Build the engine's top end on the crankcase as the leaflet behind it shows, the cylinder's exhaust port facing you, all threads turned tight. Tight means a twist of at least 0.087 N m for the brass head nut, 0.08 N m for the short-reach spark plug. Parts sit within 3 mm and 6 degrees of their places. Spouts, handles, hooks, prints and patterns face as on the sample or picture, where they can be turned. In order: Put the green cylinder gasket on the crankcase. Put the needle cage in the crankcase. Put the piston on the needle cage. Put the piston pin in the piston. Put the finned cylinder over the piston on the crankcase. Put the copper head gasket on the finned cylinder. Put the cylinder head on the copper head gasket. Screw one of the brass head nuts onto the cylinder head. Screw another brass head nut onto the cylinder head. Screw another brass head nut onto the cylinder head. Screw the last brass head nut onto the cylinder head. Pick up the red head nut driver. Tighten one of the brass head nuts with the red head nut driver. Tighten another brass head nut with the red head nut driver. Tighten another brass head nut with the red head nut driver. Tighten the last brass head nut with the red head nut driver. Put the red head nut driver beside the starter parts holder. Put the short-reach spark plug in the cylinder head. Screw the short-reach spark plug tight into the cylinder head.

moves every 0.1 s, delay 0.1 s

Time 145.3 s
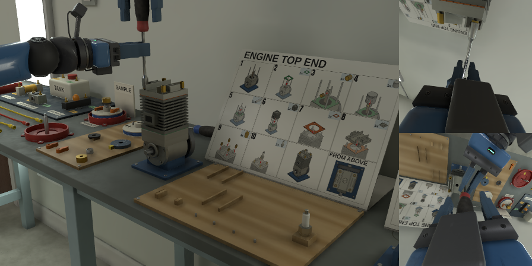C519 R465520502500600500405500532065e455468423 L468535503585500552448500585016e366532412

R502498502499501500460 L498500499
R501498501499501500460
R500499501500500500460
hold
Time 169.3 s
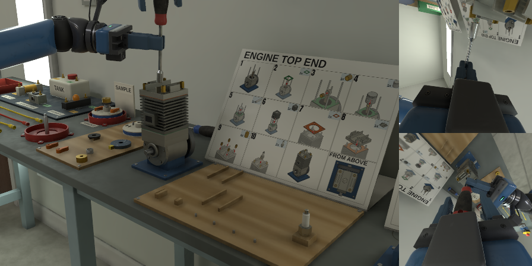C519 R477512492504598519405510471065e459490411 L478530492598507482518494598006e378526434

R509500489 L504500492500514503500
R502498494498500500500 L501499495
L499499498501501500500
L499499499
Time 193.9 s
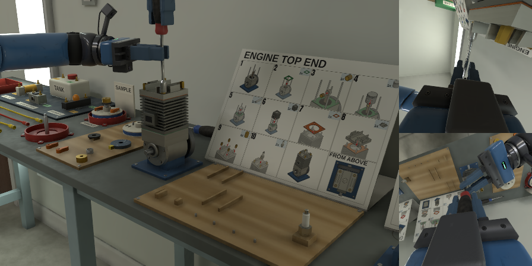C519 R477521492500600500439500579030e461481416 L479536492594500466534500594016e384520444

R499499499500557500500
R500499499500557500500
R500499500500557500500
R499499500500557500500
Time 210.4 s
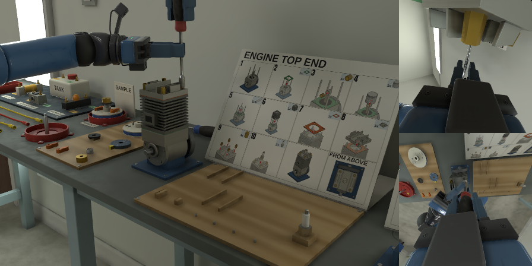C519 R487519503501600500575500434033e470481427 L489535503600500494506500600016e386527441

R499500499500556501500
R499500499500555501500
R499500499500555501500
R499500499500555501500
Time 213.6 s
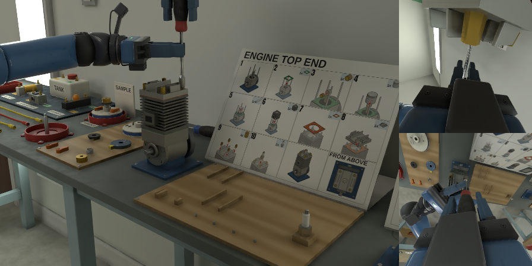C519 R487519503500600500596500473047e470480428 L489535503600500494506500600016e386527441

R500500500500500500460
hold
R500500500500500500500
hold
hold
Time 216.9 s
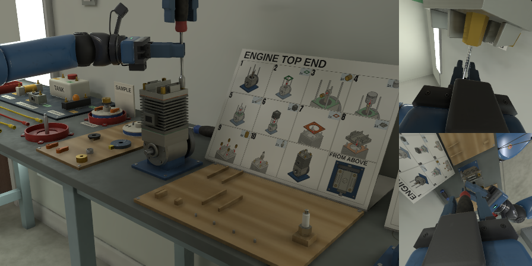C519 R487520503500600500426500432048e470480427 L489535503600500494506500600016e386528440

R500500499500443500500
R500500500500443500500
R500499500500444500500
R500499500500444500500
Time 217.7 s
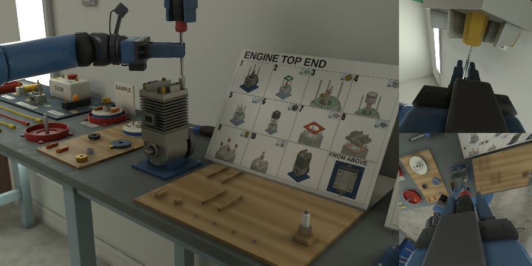C519 R487520503500600500579500438048e470481427 L489535503600500494506500600016e386528440

R500499500500444500500
R500500500500443500500
R500500500500443500500
R500500499500444500500
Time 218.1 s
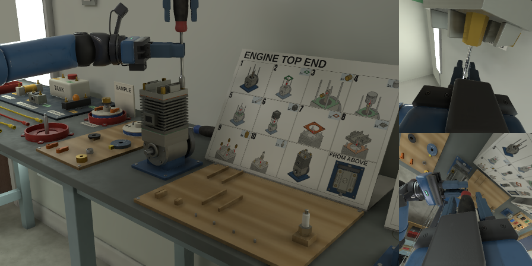C519 R487520503500600500600500509048e470480428 L489535503600500494506500600016e386528440

R500499499500444500500
R500500500500443500500
R500500500500443500500
R500500500500444500500
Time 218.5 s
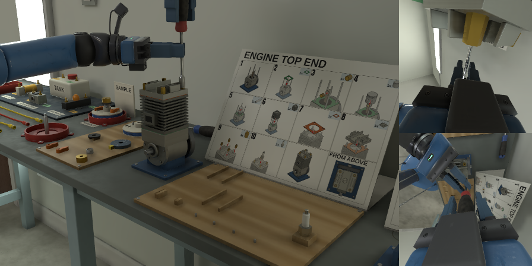C519 R487520503500600500558500582048e470480428 L489535503600500494506500600016e386528440

R500499500501444500500
R500499500501443500500
R500500499500443500500
R500500499500448500460
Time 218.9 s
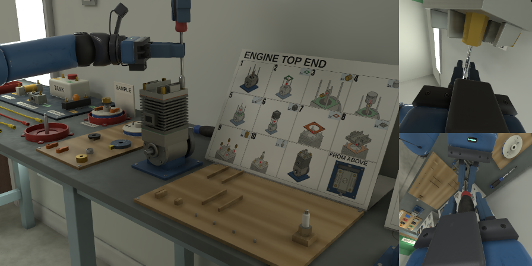C519 R487520503500600500465500594048e470480428 L489535503600500494506500600016e386528440

R499499500500468500460
R499499500500489500460
R500500500500498500460
R500500499500500500490
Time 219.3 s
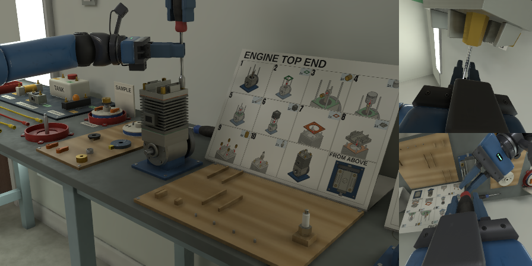C519 R487520503500600500424500565035e470480428 L489535503600500494506500600016e386528440

R500500499500500500490
R500500500500504500490
R500500500500524500500
R500500500500546500500
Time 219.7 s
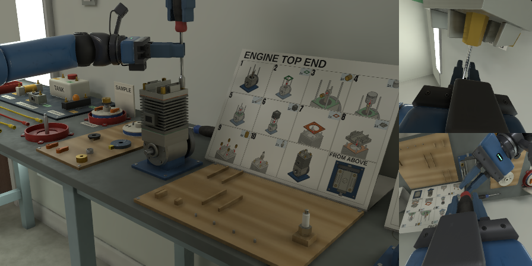C519 R487520503500600500425500567034e470480428 L489535503600500494506500600016e386528440

R500500499500555500500
R500500499500556500500
R500500499499556500500
R500500499499557500500
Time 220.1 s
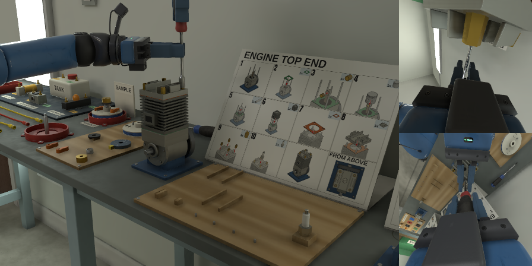C519 R487520503500600501492499600034e470481427 L489535503600500494506500600016e386528440

R500500499499557500500
R500500499499556500500
R500500499499556500500
R500500499499557500500
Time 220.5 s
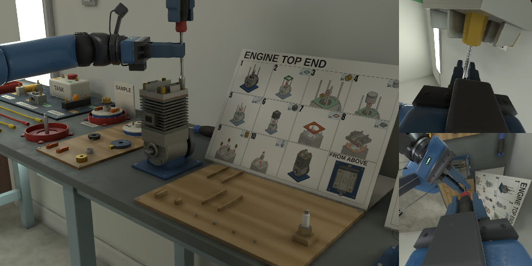C519 R487520504500600501563499578034e470481427 L489535503600500494506500600016e386528440

R500500498499557500500
R499500498499556501500
R499500498499556501500
R499500499499556501500
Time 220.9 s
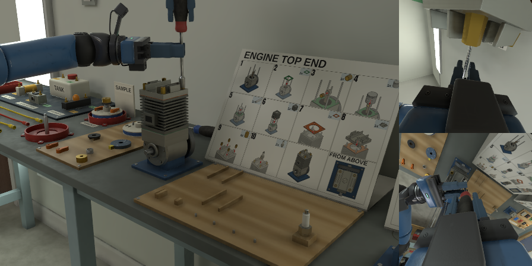C519 R487520504501600501600500492034e470481427 L489536503600500494506500600016e386528440

R499500499499557501500
R499500499499557501500
R499500499500556501500
R499500499500556501500
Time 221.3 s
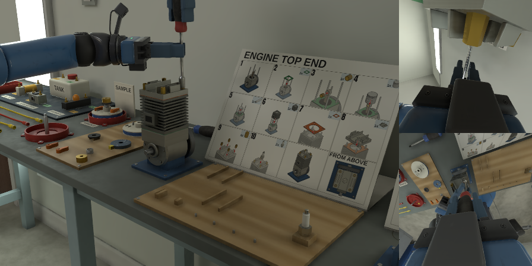C519 R487520503501600500558500419034e470480427 L489535503600500494506500600016e386528440

R499501499500556501500
R499501499500557501500
R499501500500557501500
R499501500500556501500
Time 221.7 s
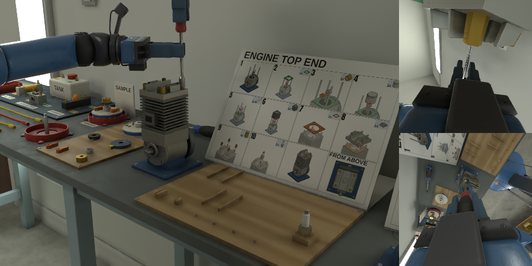C519 R487520503501600500476500403034e470481427 L489535503600500494506500600016e386528440

R499501500500556501500
R499501500500557501500
R499501500500557501500
R499501500500553500500
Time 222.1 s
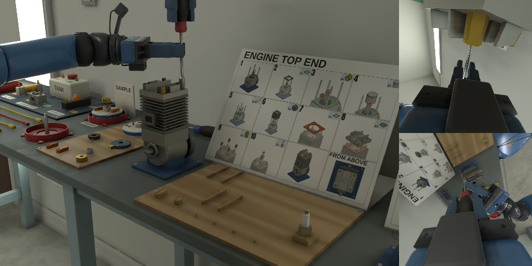C519 R487520503500600500416500445034e470480428 L489535503600500494506500600016e386528440

R500501500500533500500
hold
hold
hold
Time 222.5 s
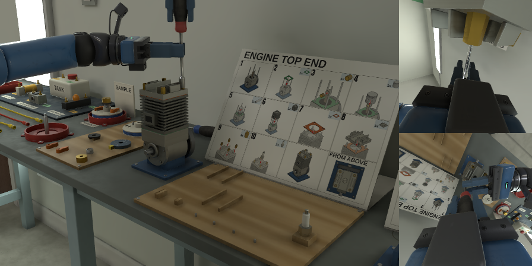C519 R487520503500600500400500504034e470480428 L489535503600500494506500600016e386528440

R500501500500500500514
hold
hold
hold
hold
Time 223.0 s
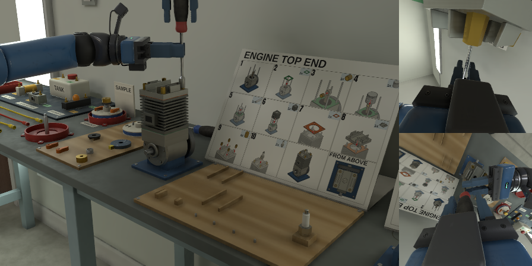C519 R487520503500600500400500505048e470480428 L489535503600500494506500600016e386528440

R500499500
R500499500501487500500
R500499500501464500500
R500499499500448500500
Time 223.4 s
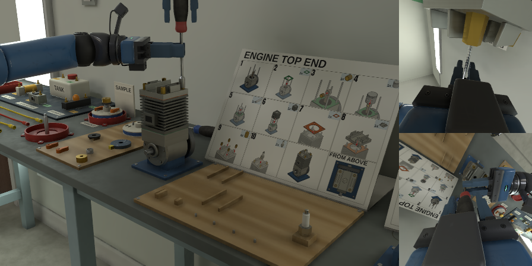C519 R487520503500600500401500489048e470481427 L489535503600500494506500600016e386528440

R500499500500444500500
R500500500500444500500
R500500500500443500500
R500500499500443500500
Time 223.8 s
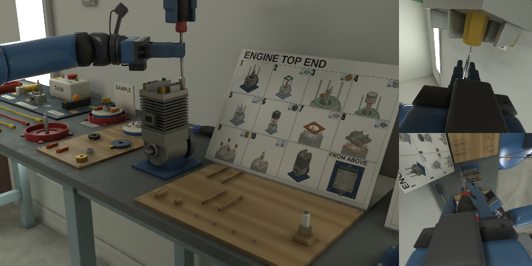C519 R487520503500600500443500418048e470481427 L489535503600500494506500600016e386528440

R500499499500444500500
R500499500500444500500
R500499500500443500500
R500500500500443500500
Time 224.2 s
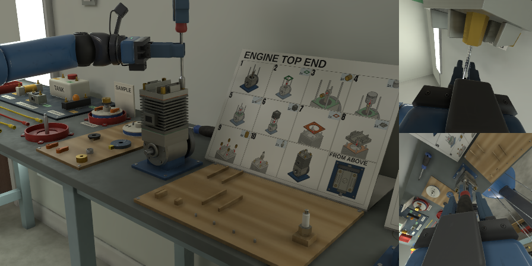C519 R487520503500600500525500403048e470481427 L489535503600500494506500600016e386528440

R500500500500444500500
R500500500500444500500
R500500499500444500500
R499499499500443500500
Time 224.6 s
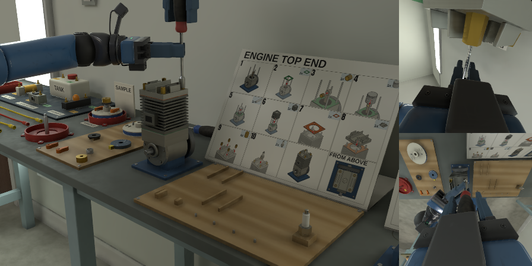C519 R487520503500600500585500447048e470480427 L489535503600500494506500600016e386528440

R499499500500443500500
R500500500500444500500
R500500500500444499500
R500500500500443499500
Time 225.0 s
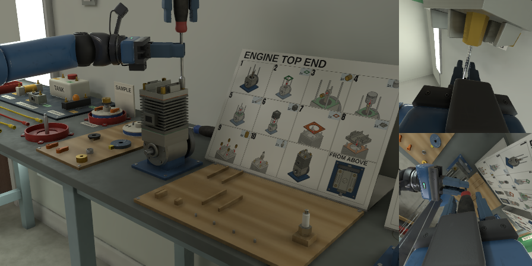C519 R487520503500600500592500540048e470480428 L489535503600500494506500600016e386528440

R500500500500443500500
R500499499500444500500
R500499499500444500500
R500500500500443500500
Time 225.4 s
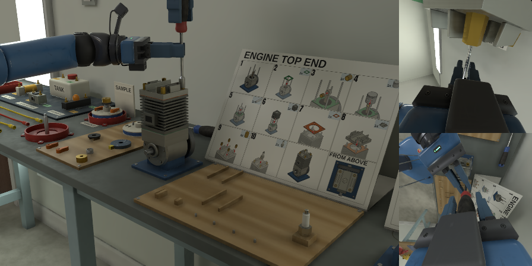C519 R487520503500600500529500596048e470480427 L489535503600500494506500600016e386528440

R500500500500443500500
R500499500500444500500
R500499500500444500500
R500500500500456500460
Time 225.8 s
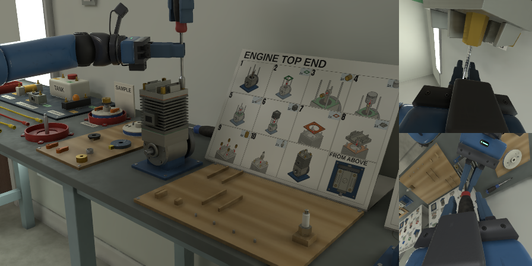C519 R487520503500600500446500584048e470480427 L489535503600500494506500600016e386528440

R499500499500479500460
R499500499500495500460
hold
R500499500500500500460
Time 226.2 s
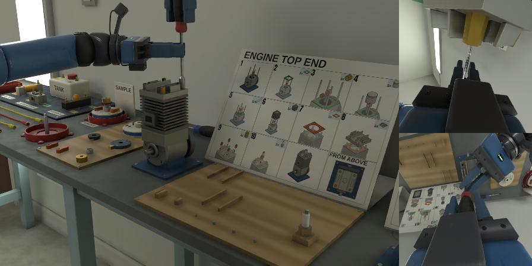C519 R487520503500600500424500565034e470481427 L489535503600500494506500600016e386528440

hold
R500499500500513500500
R500499500500536500500
R500499500500552500500
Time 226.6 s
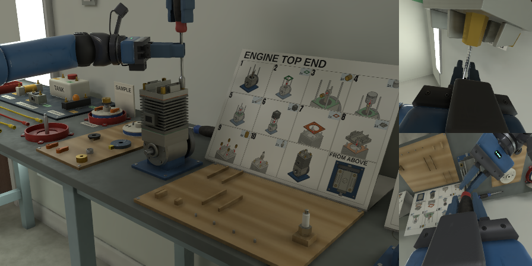C519 R487520503500600500435500576033e470480427 L489535503600500494506500600016e386528440

R500499499500556500500
R500499499500556500500
R500499499500557500500
R500499499500557500500
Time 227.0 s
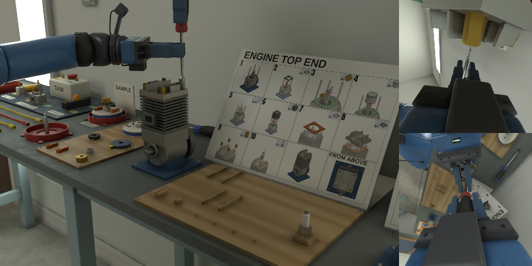C519 R487520503500600500514500599033e470481427 L489535503600500494506500600016e386528440

R500499499499557500500
R500500499499556500500
R500500499499556500500
R500500499499557500500
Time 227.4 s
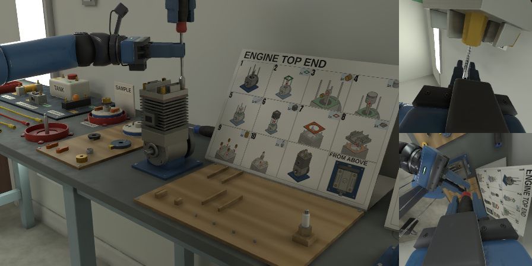C519 R487520504500600501584500554033e470481427 L489535503600500494506500600016e386528440

R499499499499557500500
R499499498499556500500
R499499498499556501500
R500500498499557501500
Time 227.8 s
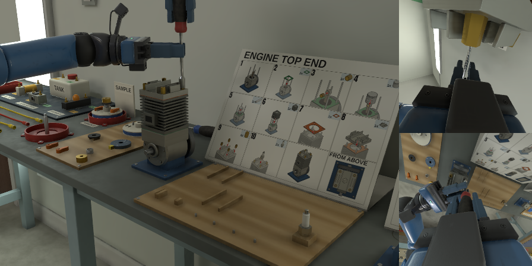C519 R487520504501600501596500471033e470481427 L489536503600500494506500600016e386528440

R499500498499557501500
R499500499499557501500 L499499499
R499500499499556501500
R499500499500556501500
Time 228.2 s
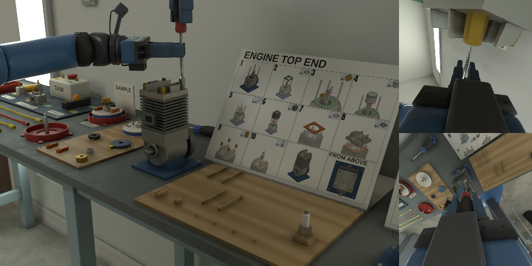C519 R487520504501600500539500408033e470481427 L489535503600500494506500600016e386528440

R498500499500557501500
R499500499500557501500
R499500500500556501500
R499500500500556501500
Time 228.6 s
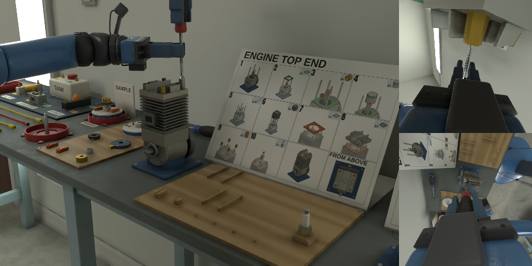C519 R487520503501600500466500406033e470481427 L489535503600500494506500600016e386528440

R499500500500557501500
R499500500500557501500
R499500500500557500500
R499500500500545500500
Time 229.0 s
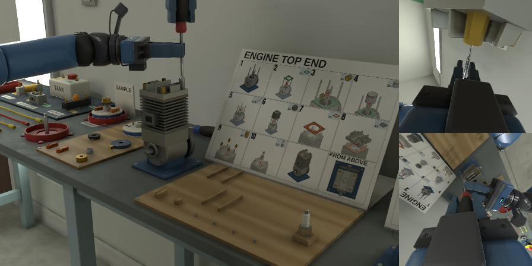C519 R487520503500600500407500464033e470480427 L489535503600500494506500600016e386528440

R499500500500522500500
R499500500500507500500
hold
hold
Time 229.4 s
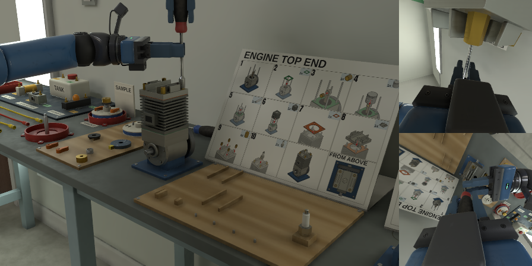C519 R487520503500600500400500502033e470481427 L489535503600500494506500600016e386528440

R499500500500502500532 L500499500500500500484
hold
hold
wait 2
R500499500 L499500499
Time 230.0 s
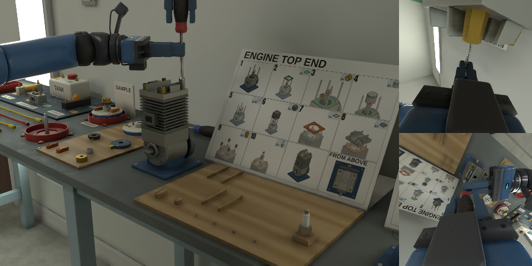C519 R487521503500600500400500504047e470481427 L489535503600500494506499600006e386528440

hold
hold
hold
hold
R499488500502477499500 L499495499
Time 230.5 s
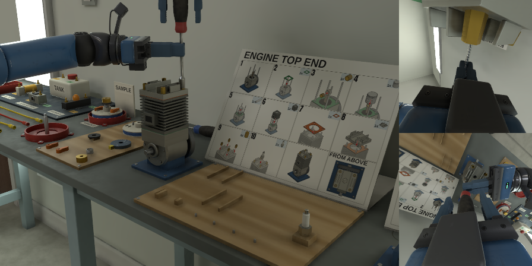C519 R487521503500600500400500504065e470481427 L489535503600500494506499600006e386528440

R499478501503453498500 L499489499
R498479502502446498500 L498485501499499501500
R497485504500446499500 L496484503499498501500
R494492509499445499500 L492490509500495503500
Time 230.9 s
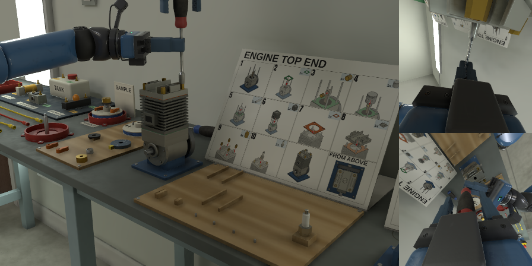C519 R487514504501600503413503451065e470480428 L489532503600501494506500600006e386528440

R493499514499448499500 L488497516500492505500
R493501516499463499500 L486500520500491505500
R493501516499479500500 L487501519500492505500
R494501513499491500500 L490501513500494504500
